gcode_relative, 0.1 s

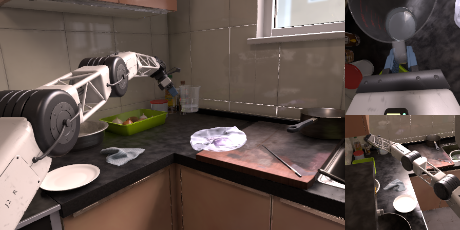R 1174 580 196, 43 -37 -83, -65 -76 0, 22. Camera 92 -402 413, 71 66 -23, 67 -74 -5

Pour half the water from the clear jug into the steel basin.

G91 G1 X-14.3 Y-1.3 Z11.6 A-0.1 B0.2 C2.3 S0.0
